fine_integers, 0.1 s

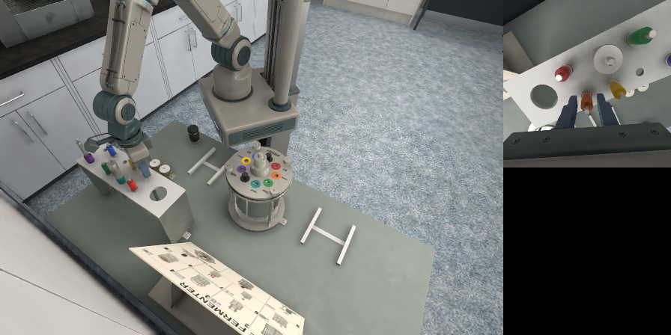R 442 291 238, 0 0 -100, 27 -96 0, 31. Base. Camera 343 852 840, -26 -58 -77, -93 38 3
44170,29062,23754,-31115,-4218,-8,3131,0,0,0

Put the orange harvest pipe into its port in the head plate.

44167,29077,23744,-31113,-4218,-5,31,4,3,-2
